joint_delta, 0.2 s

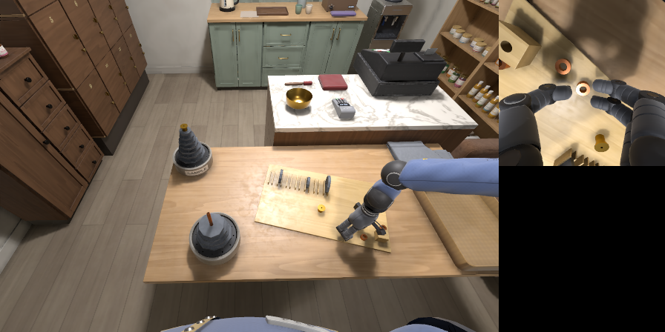R joints 77 63 -119 112 -53 -21 20, 530 -429 828, 0 0 -100, -40 92 0, 30, tips 0 -27 159, 15 26 160, -15 26 160. Torso joints 916. Base. Head 0 50. Camera 133 -9 1727, 64 0 -77, 0 -100 -1

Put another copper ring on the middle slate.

R495498500495506498497501t500500500i500501500m500501500 B500500500
